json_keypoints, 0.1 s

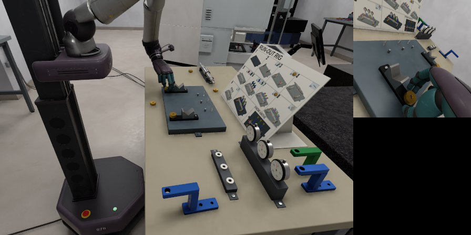R 401 -12 910, 5 -13 -99, 34 -93 14, 32, tips 15 23 125, 23 71 126, 6 70 125, -10 40 66, -21 39 60. Base. Camera 236 -910 1331, 20 81 -55, 98 -21 4
{"arm": {"points": [395.1, 3.2, 1029.2, 392.2, 11.9, 906.8, 410.1, -36.7, 914.0], "thumb": [14.9, 23.1, 124.7], "index": [23.3, 70.9, 125.7], "middle": [6.2, 69.9, 125.4], "ring": [-10.3, 39.9, 66.1], "little": [-20.9, 39.1, 59.6]}, "base": [0.0, 0.0, 0.000]}

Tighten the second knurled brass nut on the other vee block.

{"arm": {"points": [395.2, 3.0, 1029.3, 393.3, 9.0, 907.2, 409.1, -34.0, 913.7], "thumb": [14.9, 27.2, 124.2], "index": [23.3, 67.4, 125.7], "middle": [6.2, 66.8, 125.0], "ring": [-10.4, 39.7, 66.0], "little": [-20.4, 39.2, 59.5]}}
